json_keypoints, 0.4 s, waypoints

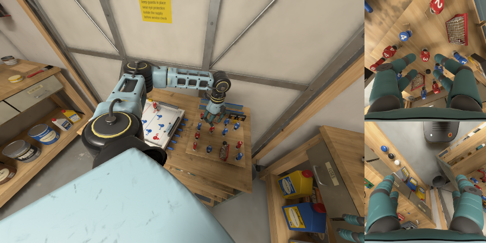R 358 -202 289, 0 0 -100, 0 100 0, 112, tips 19 -66 131, 19 66 131, -19 66 131, -19 -66 131. L 475 299 117, 3 -6 -100, 100 -4 3, 33, tips 18 24 131, 19 -25 131, -19 -24 131, -19 24 131. Base. Head 53 50. Camera 99 63 602, 38 52 -77, 80 -60 0
{"right": {"points": [358.1, -201.5, 409.4, 358.1, -267.4, 289.4, 358.0, -135.7, 289.4], "thumb": [18.6, -65.8, 131.2], "index": [18.6, 65.7, 131.2], "middle": [-18.6, 65.7, 131.2], "ring": [-18.6, -65.7, 131.2]}, "left": {"points": [472.3, 306.2, 236.4, 501.9, 297.3, 117.4, 448.8, 299.7, 115.9], "thumb": [18.3, 24.5, 130.5], "index": [18.6, -24.9, 130.6], "middle": [-18.6, -24.3, 131.1], "ring": [-18.6, 24.2, 131.0]}, "base": [0.0, 0.0, 0.000], "head": [0.932, 0.872]}

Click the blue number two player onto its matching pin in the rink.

{"right": {"points": [358.2, -202.8, 409.1, 358.3, -268.5, 289.0, 358.2, -136.8, 289.2]}, "left": {"points": [516.3, 215.0, 213.7, 542.9, 209.2, 93.8, 490.9, 219.0, 93.5], "thumb": [18.3, 24.4, 130.6], "index": [18.6, -24.6, 130.6], "middle": [-18.6, -24.4, 131.2], "ring": [-18.6, 23.4, 130.6]}, "base": [0.1, -0.1, -0.001], "head": [0.929, 0.872]}
